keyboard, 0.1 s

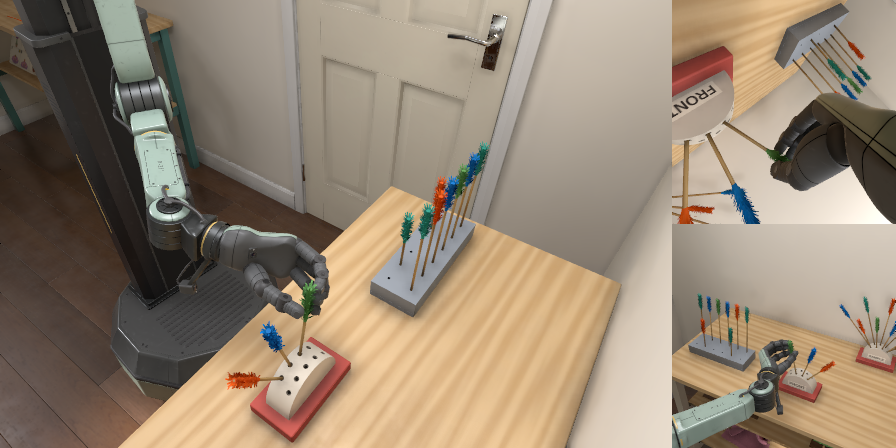R -44 554 422, 56 0 -83, 81 25 54, 12, tips 19 41 149, 27 72 150, 5 72 149, -16 71 146. Base. Camera 1492, 0 68 74, 100 -1 0

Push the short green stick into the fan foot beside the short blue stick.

> x12 middle 0 1 1
